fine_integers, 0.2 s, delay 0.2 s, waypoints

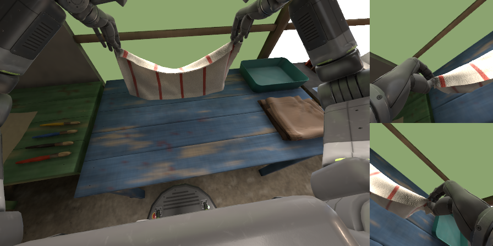R 617 -290 1102, 10 1 -99, 98 14 10, 0, tips 17 46 122, 20 60 126, 4 55 124, -12 51 121, -28 53 109. L 618 165 1099, 10 1 -99, -99 0 -10, 0, tips 16 -46 121, 17 -61 125, 4 -55 124, -12 -53 122, -28 -55 109. Base. Head -8 52. Camera 102 -11 1335, 55 -8 -83, -14 -99 1
61662,-29008,110232,20125,23181,1211,0,1709,4618,12179,2036,5981,12613,417,5509,12414,-1243,5078,12145,-2807,5272,10914,61766,16486,109917,-21703,21649,-1029,0,1553,-4569,12112,1671,-6078,12512,368,-5486,12352,-1220,-5265,12192,-2787,-5455,10941,0,0,0,-1386,9076

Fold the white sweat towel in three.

62481,-29659,110314,20064,23226,1180,0,2072,7715,10276,1908,3418,11449,478,4577,11938,-1244,5163,12147,-2792,5364,10915,62626,16134,109915,-21712,21636,-1011,0,2073,-7492,10322,1993,-3690,11498,503,-4855,12054,-1221,-5259,12193,-2783,-5450,10942,-4,6,0,-1406,9076
